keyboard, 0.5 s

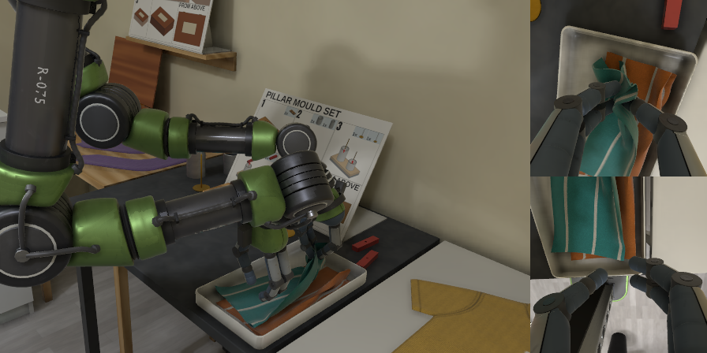R 14 491 714, 1 99 13, 70 8 -71, 24, tips 0 -21 145, 12 20 147, -12 20 146. L 129 527 890, 2 98 21, 78 12 -62, 0, tips 0 9 147, 12 -6 148, -12 -5 148. Base. Camera 1394, 2 39 92, 100 -5 0

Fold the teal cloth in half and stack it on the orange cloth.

L> d17 f21 s8 k2 e4 j3 thumb 0 6 3 index 0 -6 2 middle 0 -5 2
